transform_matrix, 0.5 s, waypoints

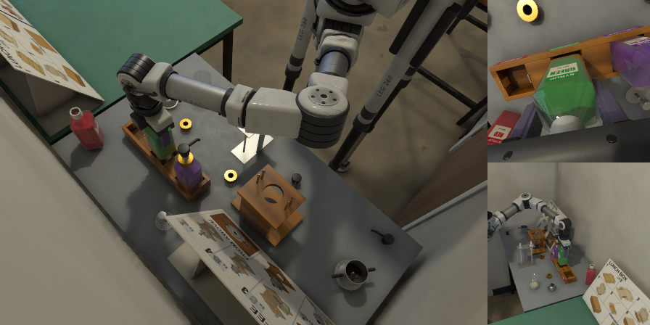R 704 -173 144, 0 1 -100, 4 100 1, 56. Base. Camera 908 269 899, -36 -27 -89, -69 72 6
matrix: -0.999 0.043 0.001 0.704 0.043 0.999 0.005 -0.173 0.000 0.005 -1.000 0.144; gripper: 0.056
base: 0.000 0.000 0.000

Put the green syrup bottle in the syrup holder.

matrix: -0.999 0.053 0.005 0.703 0.053 0.999 0.006 -0.172 -0.004 0.006 -1.000 0.097; gripper: 0.046
base: -0.001 0.000 0.000
